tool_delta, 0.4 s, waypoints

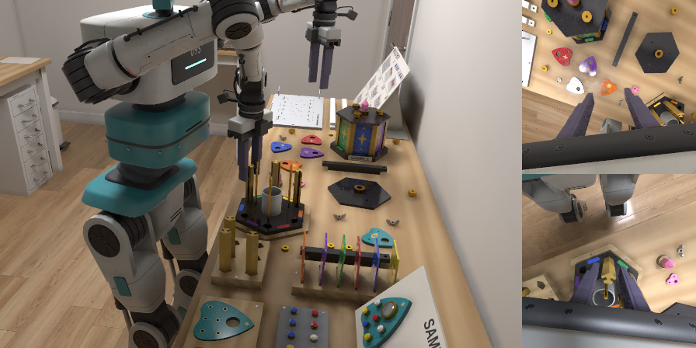R -11 576 1117, 0 100 0, 61 0 79, 40. L 188 396 1387, -1 100 0, 38 0 -93, 61. Base. Camera 683, 2 46 89, 100 -4 0

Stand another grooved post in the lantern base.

R498496438500500511500 L500500500
